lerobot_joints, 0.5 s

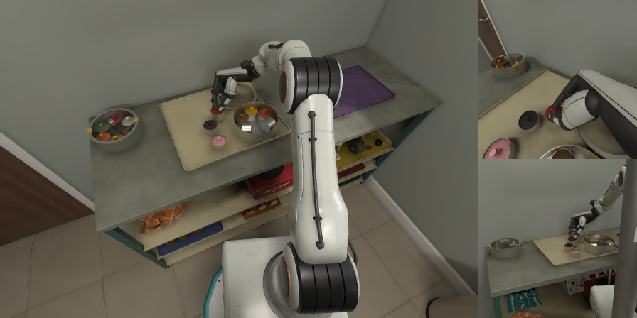R joints 2 51 69 -104 -75 144, 731 186 74, -38 42 -82, 76 64 -2, 1, tips 23 49 177, 23 78 179, 9 64 89, -14 61 80, -31 59 72. Torso joints 461. Camera 14 151 716, 56 -4 -82, -8 -100 0
{"j1.pos": 2.0, "j2.pos": 50.5, "j3.pos": 68.6, "j4.pos": -104.2, "j5.pos": -75.2, "j6.pos": 144.0, "grip.pos": 1, "thumb_x.pos": 22.7, "thumb_y.pos": 48.9, "thumb_z.pos": 176.5, "index_x.pos": 23.1, "index_y.pos": 77.9, "index_z.pos": 178.6, "middle_x.pos": 9.4, "middle_y.pos": 64.2, "middle_z.pos": 88.7, "ring_x.pos": -14.2, "ring_y.pos": 61.0, "ring_z.pos": 79.5, "little_x.pos": -31.1, "little_y.pos": 59.3, "little_z.pos": 72.4, "t1.pos": 460.9}

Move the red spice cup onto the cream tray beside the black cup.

{"j1.pos": 2.0, "j2.pos": 51.4, "j3.pos": 68.7, "j4.pos": -104.0, "j5.pos": -74.5, "j6.pos": 142.9, "grip.pos": 0, "thumb_x.pos": 24.7, "thumb_y.pos": 61.1, "thumb_z.pos": 173.2, "index_x.pos": 25.1, "index_y.pos": 65.3, "index_z.pos": 174.3, "middle_x.pos": 9.3, "middle_y.pos": 64.2, "middle_z.pos": 88.5, "ring_x.pos": -14.3, "ring_y.pos": 61.4, "ring_z.pos": 79.0, "little_x.pos": -30.6, "little_y.pos": 59.2, "little_z.pos": 72.5, "t1.pos": 461.0}
